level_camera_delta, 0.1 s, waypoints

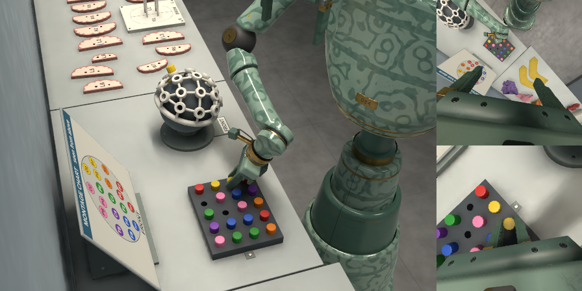R 62 1114 1041, -48 87 11, 22 0 98, 23. L 150 547 910, 0 100 0, 74 0 -67, 110. Base. Camera 1959, 1 69 73, 100 -2 0

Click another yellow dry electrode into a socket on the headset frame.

R500500500500500500489 L500500500 B500500500
